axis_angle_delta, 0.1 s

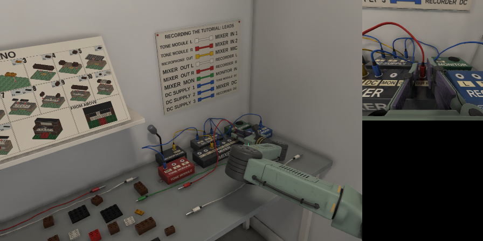R 872 -354 68, 97 -22 -12, -22 -98 2, 20. Base. Camera 226 595 706, 66 -61 -43, -70 -71 -8

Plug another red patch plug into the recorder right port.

position: -0.7 0.2 0.3
base: 0.0 0.0 0.0
